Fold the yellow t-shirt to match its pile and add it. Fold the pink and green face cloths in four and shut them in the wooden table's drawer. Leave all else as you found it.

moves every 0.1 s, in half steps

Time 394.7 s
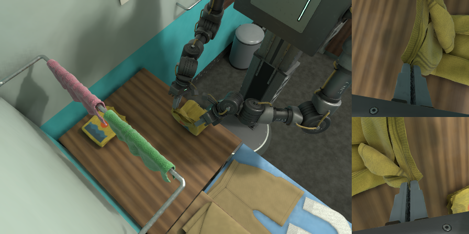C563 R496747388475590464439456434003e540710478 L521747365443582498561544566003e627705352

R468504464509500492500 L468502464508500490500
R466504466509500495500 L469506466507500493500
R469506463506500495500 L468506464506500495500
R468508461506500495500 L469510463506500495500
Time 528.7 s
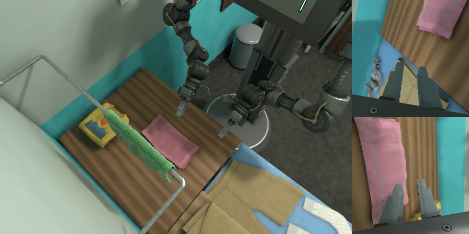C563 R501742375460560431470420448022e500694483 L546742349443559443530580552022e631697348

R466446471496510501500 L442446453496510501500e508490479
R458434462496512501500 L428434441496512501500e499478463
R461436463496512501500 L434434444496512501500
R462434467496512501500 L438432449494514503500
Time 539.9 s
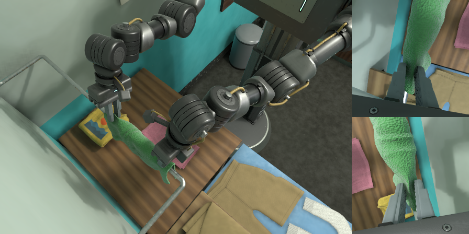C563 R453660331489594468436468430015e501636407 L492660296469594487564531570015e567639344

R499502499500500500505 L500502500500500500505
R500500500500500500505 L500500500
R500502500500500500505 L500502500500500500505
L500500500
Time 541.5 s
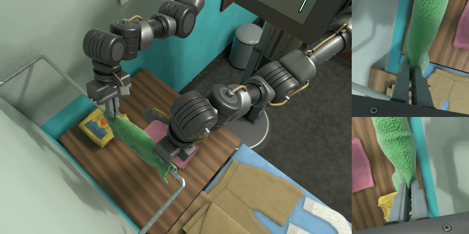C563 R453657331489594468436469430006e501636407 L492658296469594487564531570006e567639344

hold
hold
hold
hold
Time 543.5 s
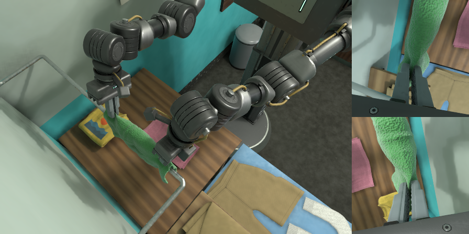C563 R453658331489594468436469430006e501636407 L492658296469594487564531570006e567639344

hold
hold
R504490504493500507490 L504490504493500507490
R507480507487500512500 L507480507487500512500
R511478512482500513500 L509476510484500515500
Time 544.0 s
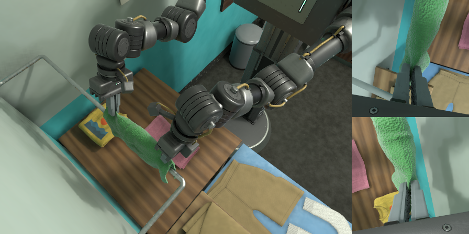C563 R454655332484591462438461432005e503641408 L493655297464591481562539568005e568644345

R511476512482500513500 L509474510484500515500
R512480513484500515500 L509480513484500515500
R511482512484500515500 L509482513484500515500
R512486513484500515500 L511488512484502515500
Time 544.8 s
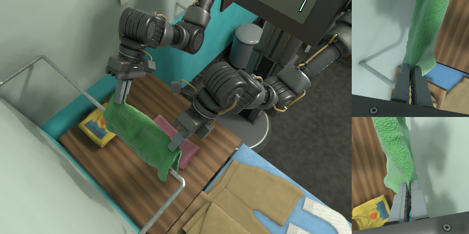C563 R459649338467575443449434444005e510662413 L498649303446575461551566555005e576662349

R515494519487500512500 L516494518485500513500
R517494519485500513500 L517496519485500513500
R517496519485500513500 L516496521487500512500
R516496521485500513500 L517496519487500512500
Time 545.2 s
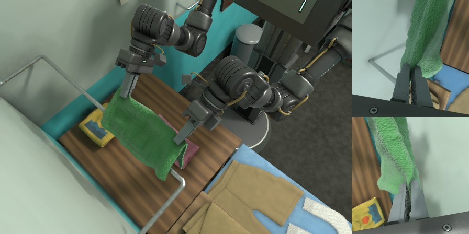C563 R463648342460565435456424452005e514671418 L502648307439565454544576548005e582670349

R517496522487500512500 L517494522485500513500
R519496524487500512500 L519496524485500513500
R519496524487500512500 L519496524487502512500
R520496525488500511500 L523498525491502511500
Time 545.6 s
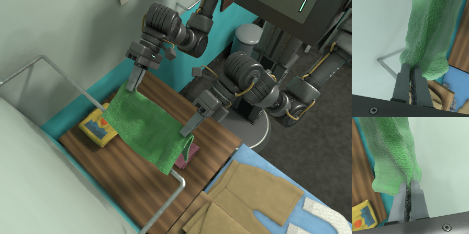C563 R467647347454554430463416460005e516679424 L506647312434554448537584540005e591677346

R523500528490500509500 L523500528492500510500
R525504531491500508500 L525504531491500508500
R527508533493500507500e506536543 L527508533491500505500
R528510534493500507500e506536546 L528510534493500507500
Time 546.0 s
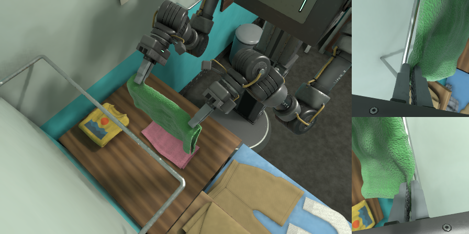C563 R472649354452547427467412465005e518686432 L511648318431547445533588535005e600680341

R528512534493500507500 L525510534493500507500e551492452
R525514534493500507500 L524514532493502507500e552482445
R520516531491500508500 L522516531493502507500e550472442
R516518526491500508500 L520518528493500507500e543460440
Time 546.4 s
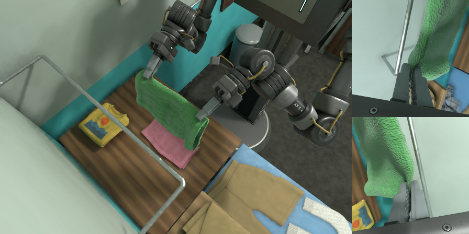C563 R477652361449540424472409470005e517693443 L517652325429540443528591530005e611676329

R513520523493500507500 L513518523493500507500e533452444
R510524520499500501500 L507524520499502501500e520476471
R508530517503500497500 L505530517504502496500e510506502
R508536515506500495500 L505538517507500496500e506518513
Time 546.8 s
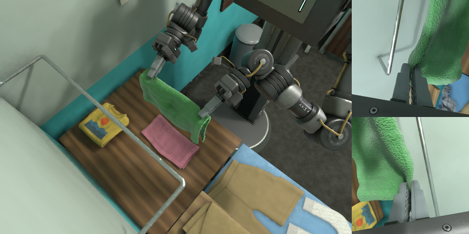C563 R479657365448540424473408471005e513696454 L518657329428540443528591530005e615671322

R503538516507502496500 L506538513504500496500e508510506
R502546514506502495500 L505546514506502495500e510510505
R496550517506502495500 L499550514506502495500e510508502
R498556515506500495500 L498554515506500495500
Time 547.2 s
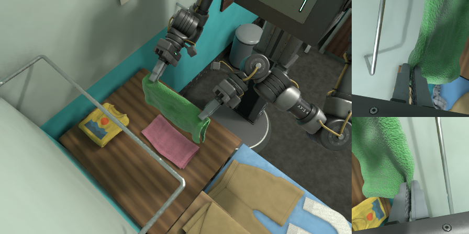C563 R480667368449545427469411467005e515698460 L519668332429545445531589533005e618672323

R499556514507502496500 L499554514506500495500
R499556514507502496500 L501556513506502495500
R498558515506502495500 L499558514506502495500
R502558514506500495500 L501556516506500495500
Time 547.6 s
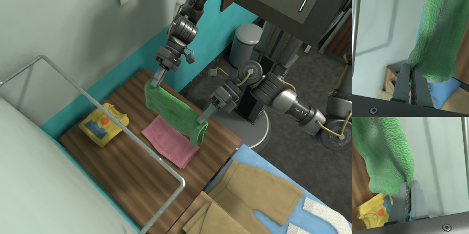C563 R479679371450550430465414463005e509698471 L519679335431550448534587536005e619672322

R499554517507500496500 L501554516506500495500
R502556514507502493500 L501554516507502493500
R501554516510502493500 L501554516512502492500
R501554516512502492500 L500556518512500492500
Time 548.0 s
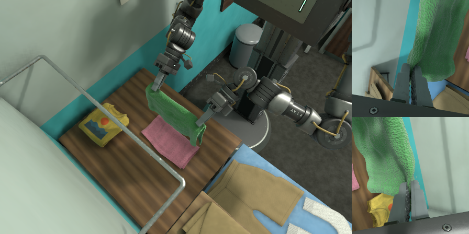C563 R479691375452557433461418458005e508699478 L518691338433557452539582542005e620676325

R503556516510502491500 L502556517509500492500
R499552517510502493500 L502552514509500492500
R499558517512502492500 L500558518510500491500
R498558518512502492500 L499556517509500492500
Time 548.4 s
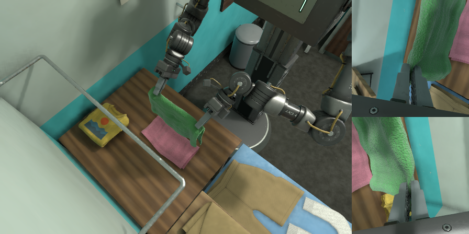C563 R479703378454564439456424453005e516702479 L519703342437564455544577547005e621683332

R499556517512502492500 L501556516509502492500
R501554516510502493500 L501556516512502492500
R502554514510502493500 L501554516512500492500
R502552517510502493500 L502552514509500492500
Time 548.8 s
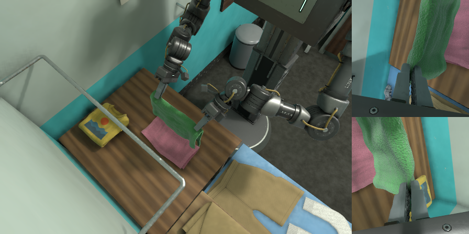C563 R479715381457571444452430448005e518703482 L519715345441570461548570552005e623690339

R502552517512502492500 L503550516509500492500
R502550514510502493500 L503550516509500492500
R504546513507500493500 L504546513507500493500
R505546514507500493500 L504546513507500493500
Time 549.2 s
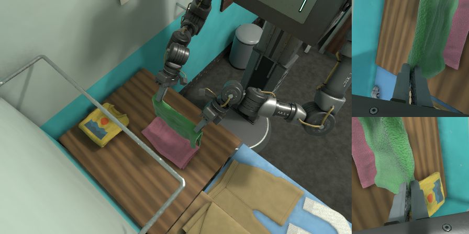C563 R479725385460577449448436444005e521704483 L519725348444575465552564556005e624694345

R506546513507502493500 L505544514507500493500
R505542514509502495500 L505544514507500493500
R505542514509500495500e515506502 L505542514507500493500
R504542513507500493500e517506501 L506542513507500493500
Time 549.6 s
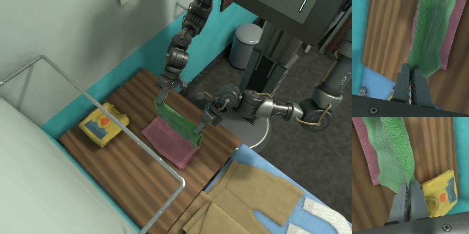C563 R481735387463581454445441440005e523705485 L520735351448580469555558560005e624697350

R507538510507500493500e510504502 L506538513506500495500
R504522507e504500502 L504522507504500496500
Re504502502
hold
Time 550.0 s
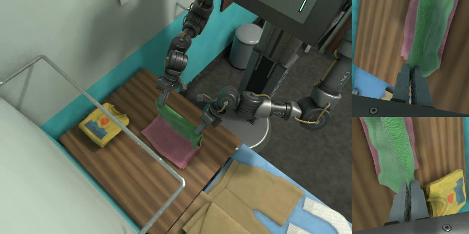C563 R481739389465583456444444439005e524705485 L521739352450582471556556561005e624698353

hold
L500500500
hold
hold
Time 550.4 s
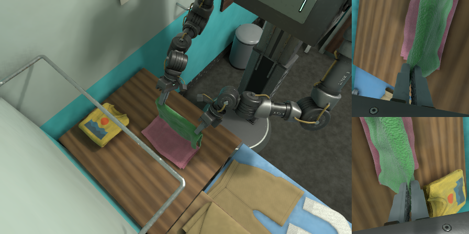C563 R481739389465583456444444439005e524706485 L521739352450582471556556561005e624698352

hold
hold
hold
hold
hold
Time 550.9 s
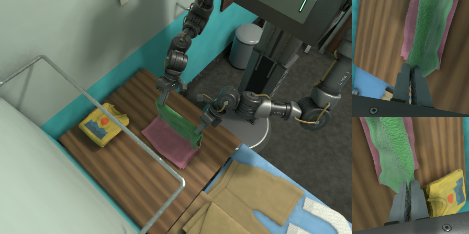C563 R481739389465583456444444439005e524706485 L521739352450582471556556561005e624698352

hold
hold
R504508504 L504506504499500501500
R505516509499500501500 L505514509
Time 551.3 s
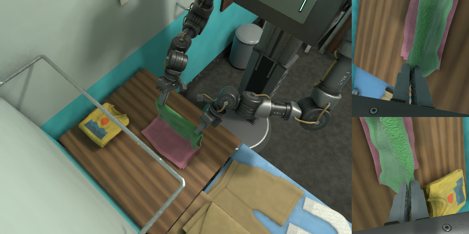C563 R481739389465583456444444439005e524705485 L521739352450581471556556561005e624698352

R508520512 L507518510499500501500
R509520513499500501500 L508520512499500501500
R511520512 L511520512499500501500
R511520515500500503500 L512520513499500501500
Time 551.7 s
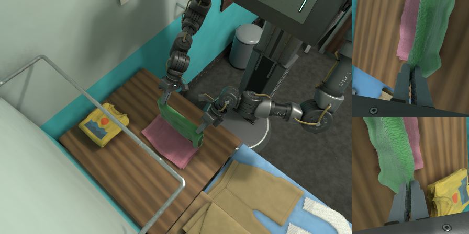C563 R483743391464582455444443440005e521704491 L523743355449580470555558560005e625696349

R513520515 L513522515
R512522516499500501500 L513522515499500501500
R515524516497500503500 L515524516497500503500
R516524518497500503500 L515524516497500503500
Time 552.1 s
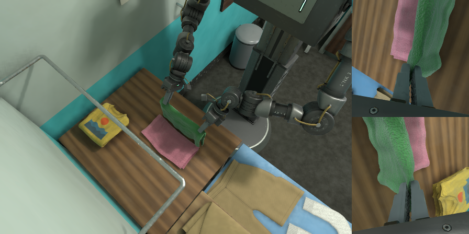C563 R486748395463581454446441441005e519703497 L526748358448579468554560559005e626695346

R517524519497500503500 L517526519497500503500
R519526521497500503500 L519526521497500503500
R521528524496500504500 L521526524496500504500
R521528524 L521528524
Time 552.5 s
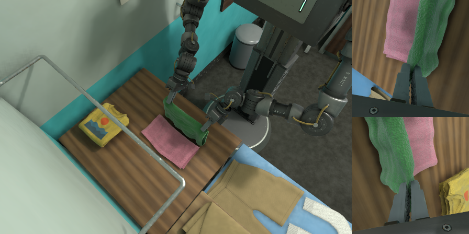C563 R490754399461579452447438442005e519702502 L530754362446577466553562558005e625693344

R523528525497500503500 L521528524497500503500
R523528525496502504500 L521528524497500503500
R523528525 L523528525496500504500
R521526524496500504500 L523528525496500504500e494508514
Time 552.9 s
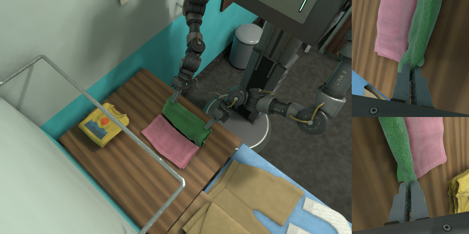C563 R495760404459576450448436444005e522702507 L534760367444575465551565556005e623693345

R523528525496500504500 L523528525496500504500
R523530525496500504500 L524528527496500504500
R526530525496500504500 L524530527496500504500
R526530525497500505500 L524530527496500504500
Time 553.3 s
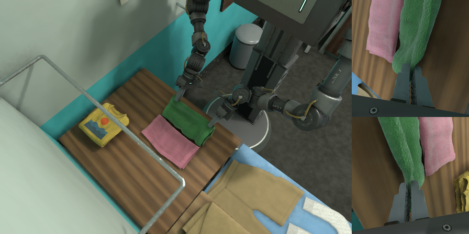C563 R500766410457574448450433446005e526702511 L539766373442572462550568554005e622696349

R524528527496500504500 L524530527496500504500
R523526525496500504500 L523528525496500504500
R521524524496500504500 L521524524496500504500
R519522521496500504500 L519520524496500504500
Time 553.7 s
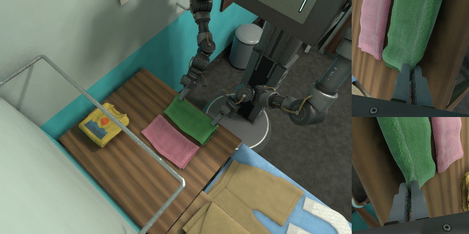C563 R504772415455571446452429448005e531703514 L544772378440569460548571552005e621699355

R517518519496500504500 L516518518496500504500
R515514516 L516516515
R513512515497500503500 L513514515497500503500
R513512515497500503500 L512512513497500503500
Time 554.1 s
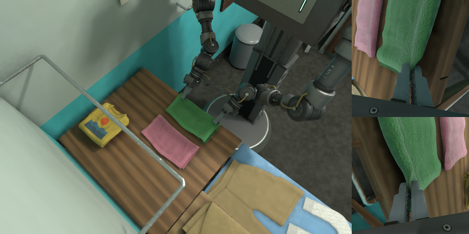C563 R508775418453569444454427450005e534703516 L547775382438567459546573550005e622701360

R514512512497500503500 L511510512497500503500
R511510509497500503500 L511508512497500503500
R508506509497500503500 L509506510497500503500
R507504507497500503500 L507504507497500503500
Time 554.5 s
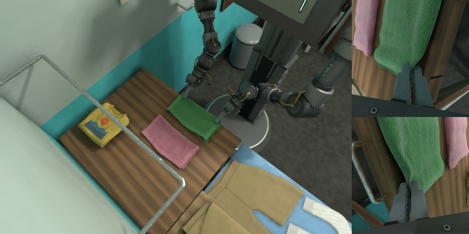C563 R510777421452566443455425451005e537703517 L550777384437565458545575549005e622702364

R504502504 L504504504
hold
R500500500
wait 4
R500498497
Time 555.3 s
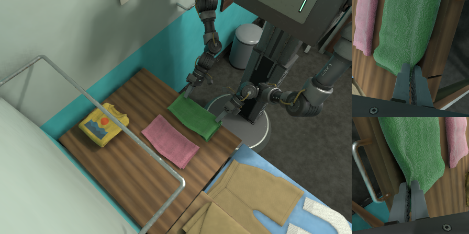C563 R511778421452566442455425452005e537703517 L550778385437564457544576548005e623703365

hold
hold
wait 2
R500498503500500500517 L500498500500500500517
hold
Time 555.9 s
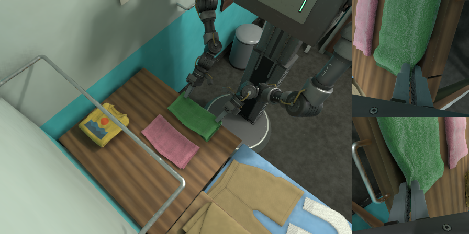C563 R511777421452566442455425451005e537703517 L550778385437565457544575548005e623703365

R500498503 L503496500
R500498503
R500498503 L503496503
R501498504 L504496504499500499500
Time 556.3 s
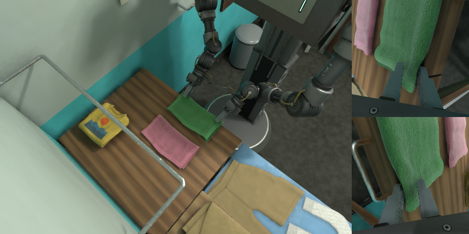C563 R511777422452566442455425452022e537703518 L551777385437564457544576548022e623703365

R507496507 L508498509e508504512
R512496513 L515498514e517508519
R519496518 L522498521e524512524
R523498522499500501500 L526496525e525514528
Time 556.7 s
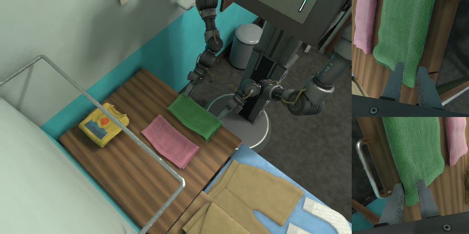C563 R513776424452566442455425451022e538702520 L553776388437565457545575548022e626704368

R523496522 L523496522e526512525
R522496521 L518494514e522508518
R519494515499500501500 L513484502503500500500e523504498
R516492512497500503500 L509470489504500499500e528500480
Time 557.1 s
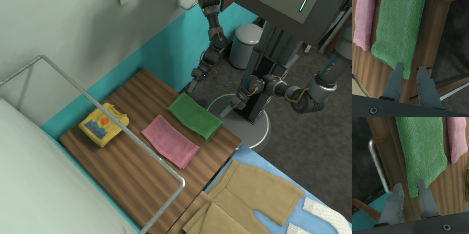C563 R517775429451565442456424452022e541701523 L557774391437565457545575549022e631706371

R519490510496498504500 L511452477504502499500e539496468
R519488507496498504500 L513438467504502499500e549494464
R517490504494500503500 L513432461504502499500e554494465
R514490501494500503500 L512432457504502499500e555492469
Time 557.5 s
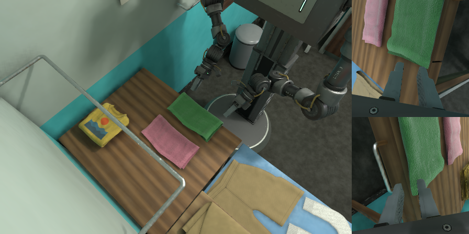C563 R521773430450562439458421455022e544700525 L560762385438568461547572551022e640705364

R511490501496498504500 L510438454504502499500e555490472
R509492498497498503500 L505442452504502499500e554490476
R506492497496498501500 L501444448504502499500e551488473
R506492497 L500448443506502500500e545484470
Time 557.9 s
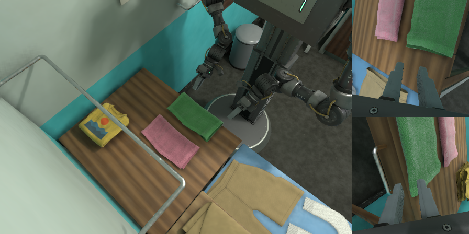C563 R523771430450559437460419457022e545700526 L561750374438570464549570553022e651703358

R507492499 L495448435506502500500e531474448
R506494497497498500500 L492448429504502499500
R504494496496498501500 L488448424506502497500
R503494497 L486452424506502497500
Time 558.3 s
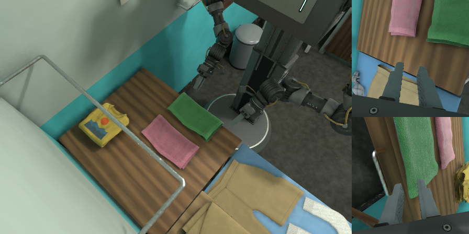C563 R524770429450557435461418458022e545699527 L560739360438572468550567555022e656695344

R504494499499500501500 L487458428504502499500
R504496499499498501500 L490464439504502499500
R503496500499498501500 L494468446504502499500
R500496500 L496480463
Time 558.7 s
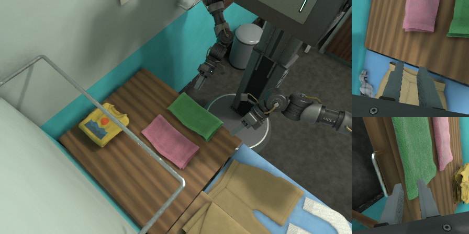C563 R525769429450556434462417458022e545699527 L557730346439573470551565556022e660682328

L499494484
hold
L501502501501500499500
hold
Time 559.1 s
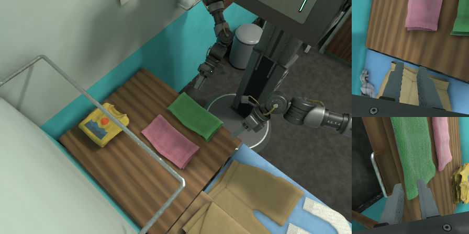C563 R525768429450556434462417459022e545699527 L557730344439574471552565556022e660680326

hold
L499500501
hold
R500504500 L500502500
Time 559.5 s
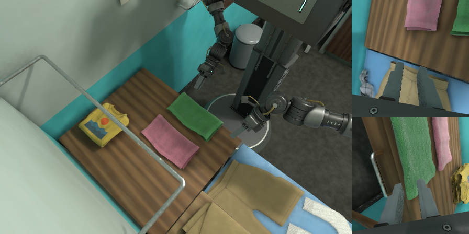C563 R525768429450556434462417459022e545699527 L557730344439574471552564556022e660680326

R500512500e499512499 L500512500e499508496
R500526500e499526501 L500526500e499524496
R500540500e500540500 L500540500e500538500
R500550500e502544496 L500550500e503546503
